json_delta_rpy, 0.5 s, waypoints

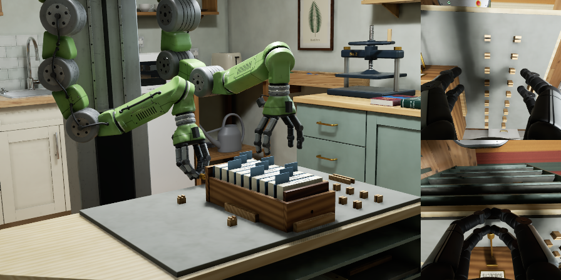R 355 54 40, 31 0 -95, 0 100 0, 0, tips 18 -6 146, 18 7 147, -18 5 147, -18 -7 147. L 514 241 121, 0 0 -100, 0 100 0, 105, tips 18 61 147, 18 -60 147, -18 -60 147, -18 61 147. Base. Camera 1691 -815 446, -81 56 -19, 57 82 -3

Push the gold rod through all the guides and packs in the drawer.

{"right": {"position": {"x": 81.4, "y": 0.1, "z": 1.9}, "rotation": {"roll": 0.0, "pitch": -0.1, "yaw": 0.0}, "thumb": {"thumb_x": 0.0, "thumb_y": 3.3, "thumb_z": -1.6}, "index": {"index_x": 0.0, "index_y": -5.8, "index_z": -2.5}, "middle": {"middle_x": 0.0, "middle_y": -4.9, "middle_z": -2.4}, "ring": {"ring_x": 0.0, "ring_y": 5.6, "ring_z": -2.6}}, "left": {"position": {"x": 0.4, "y": 0.2, "z": -0.3}, "grip": 0.84, "thumb": {"thumb_x": 0.0, "thumb_y": 0.1, "thumb_z": 0.0}, "index": {"index_x": 0.0, "index_y": -0.4, "index_z": 0.1}, "middle": {"middle_x": 0.0, "middle_y": 0.0, "middle_z": -0.1}, "ring": {"ring_x": 0.0, "ring_y": -0.9, "ring_z": 0.0}}, "base": {"forward": 0.0, "left": 0.1, "turn_left": 0.0}}
